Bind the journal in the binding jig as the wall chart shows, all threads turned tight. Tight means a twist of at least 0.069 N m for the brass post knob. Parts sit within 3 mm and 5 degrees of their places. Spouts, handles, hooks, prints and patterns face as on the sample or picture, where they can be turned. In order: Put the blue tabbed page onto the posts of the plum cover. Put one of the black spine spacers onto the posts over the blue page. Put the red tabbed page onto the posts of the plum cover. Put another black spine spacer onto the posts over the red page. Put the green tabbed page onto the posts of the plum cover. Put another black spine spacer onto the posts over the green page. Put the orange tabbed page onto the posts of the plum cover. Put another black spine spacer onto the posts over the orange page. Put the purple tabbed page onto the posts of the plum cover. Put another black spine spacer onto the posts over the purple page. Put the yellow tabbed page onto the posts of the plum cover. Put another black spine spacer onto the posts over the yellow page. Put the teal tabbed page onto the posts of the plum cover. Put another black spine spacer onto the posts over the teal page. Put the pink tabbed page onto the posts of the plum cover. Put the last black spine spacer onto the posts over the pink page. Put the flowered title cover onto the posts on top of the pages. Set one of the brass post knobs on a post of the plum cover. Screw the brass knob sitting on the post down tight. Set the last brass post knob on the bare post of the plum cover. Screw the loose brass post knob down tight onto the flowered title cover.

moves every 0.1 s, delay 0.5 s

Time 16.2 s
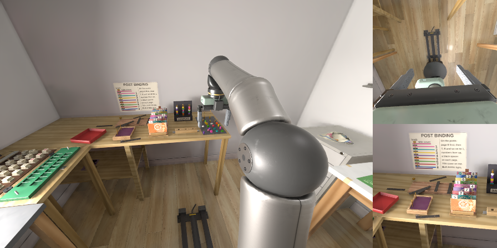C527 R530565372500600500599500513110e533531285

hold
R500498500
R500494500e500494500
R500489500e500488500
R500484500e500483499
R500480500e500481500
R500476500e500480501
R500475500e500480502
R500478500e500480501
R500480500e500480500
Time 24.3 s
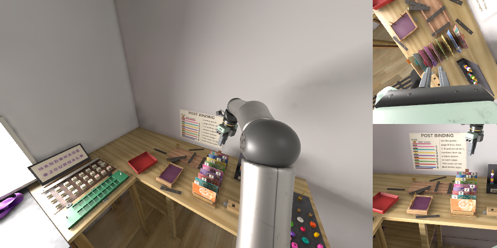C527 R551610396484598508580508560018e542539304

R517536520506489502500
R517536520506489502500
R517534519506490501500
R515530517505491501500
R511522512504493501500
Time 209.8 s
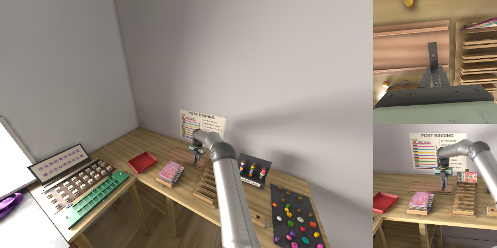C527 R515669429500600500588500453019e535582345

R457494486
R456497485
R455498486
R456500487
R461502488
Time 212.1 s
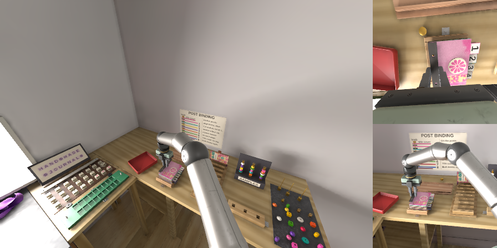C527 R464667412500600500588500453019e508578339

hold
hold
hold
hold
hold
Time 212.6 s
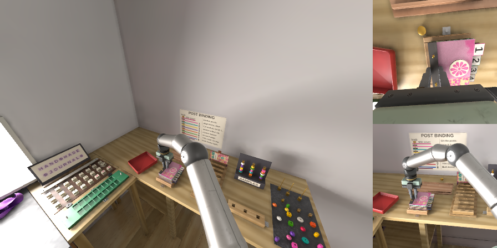C527 R464669412500600500588500453027e508579340

R501498500500499500500e504500501
R503493500500498500500e506497501
R507484501500496500500
R511478502500492500489
R518477505501489499500
R524478507501487499500
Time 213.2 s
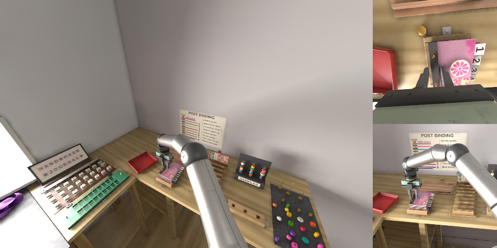C527 R464669412500600500589500454030e509579340

R530481508500485499500
R535483509500485499500
R538487509501484500500
R540489509501483500500
R541492509501483500500
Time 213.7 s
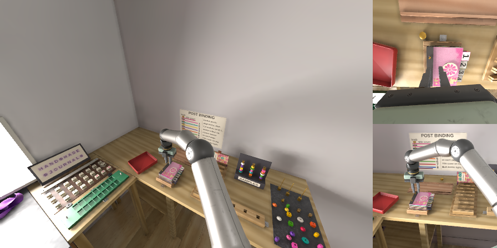C527 R472659414501600501595500469019e515574338

R540493509502482501500
R540493508503482502500
R540494508503483502500
R539496508503483502500e531498497
R539496508503483502500
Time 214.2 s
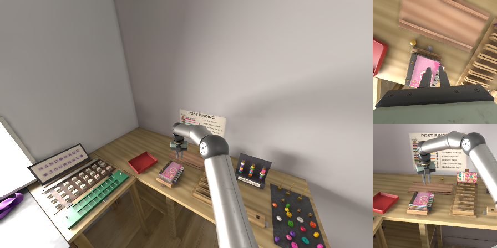C527 R495651419500600503600500503019e528569337

R540496508504483502500
R539496508504483503500
R539495508504482503500
R540496508504482503500
R540497508504483503500
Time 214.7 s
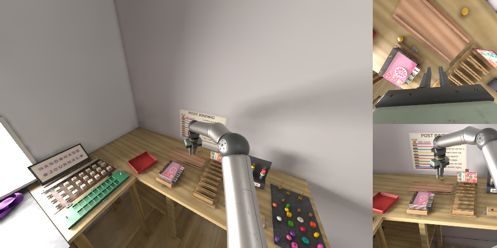C527 R515649424495600508594502533019e544567336

R541497508504482503500
R540497509505482503500
R540497508505482503500
R538497507504483503500
R535497507504485503500
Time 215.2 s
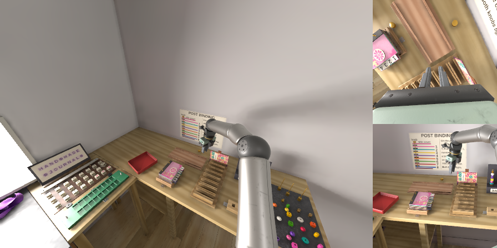C527 R537646428486598512578504563019e560569334

R526499505503489502500
R516500503502493501500
R507500502501496500500
R502500500
hold
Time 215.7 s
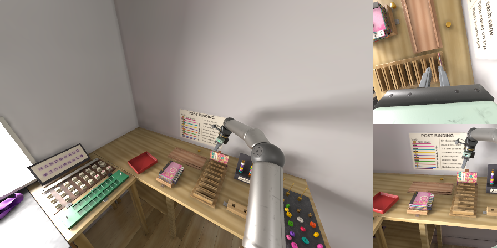C527 R560644433475596514552501586019e572578334

hold
hold
R500503500
R500507500
R500513500e505506500
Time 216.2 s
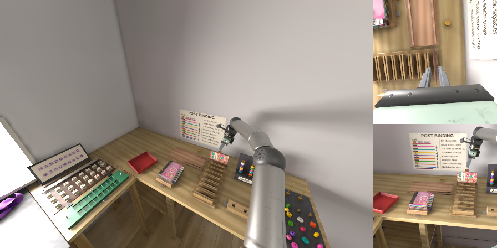C527 R562644433474596514547500588019e574581335

R499518500
R499520500
R499517500
R501511500
R501507500
hold
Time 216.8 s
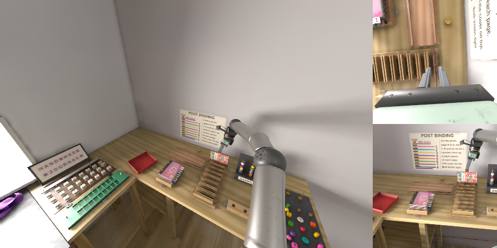C527 R562650433474596514547500588019e576583335

hold
R500500500500500500482
hold
hold
hold
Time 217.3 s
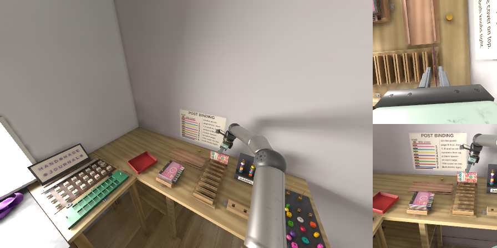C527 R562655433474596514547500588019e577584336

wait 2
R499497500
R499493500500500501500
R496483502502500503500
R492473504503501505500
R485466505504502507500
R479464506504503508500
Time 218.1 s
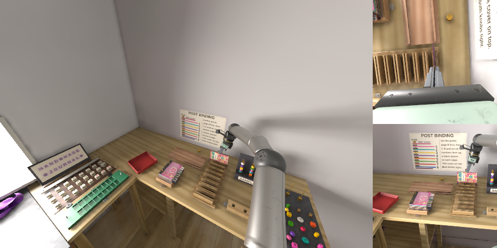C527 R562655433474596514547500588001e576584336

R473468502504507508500
R467473498504512506500
R465478494503515504500
R464482491502516504500
R464487489502517503500
